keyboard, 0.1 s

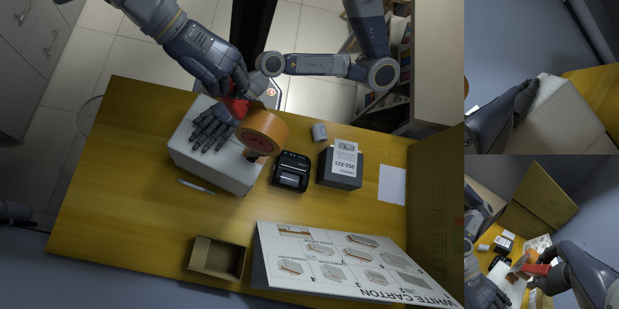R 22 458 268, 23 96 -14, 86 -27 -42, 17, tips 15 31 124, 24 63 125, 7 63 124, -10 43 56, -22 41 51. L 3 754 299, -31 88 -35, 58 47 67, 28, tips 49 -105 74, 27 -143 97, 4 -153 103, -18 -144 98, -40 -123 85. Base. Camera 1645, 7 95 29, 100 -7 0

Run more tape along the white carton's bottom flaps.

R> a3 w1 x15 L> x2 ring 0 -1 -1
